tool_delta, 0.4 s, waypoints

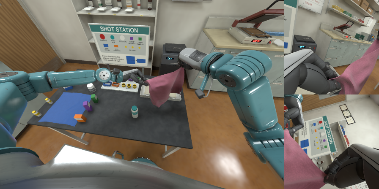R 180 245 366, 16 75 65, -63 -43 65, 0, tips 14 42 125, 21 51 126, 4 49 125. L 22 369 378, 81 49 -33, -39 2 -92, 0, tips 15 -39 125, 21 -50 126, 4 -47 126. Base. Camera 609, 0 78 63, 100 0 0

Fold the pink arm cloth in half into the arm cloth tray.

R492487519510506525500t501511497i499491497m501497498 L513491485510475501501t501486496i499510497m500503498 B500500500
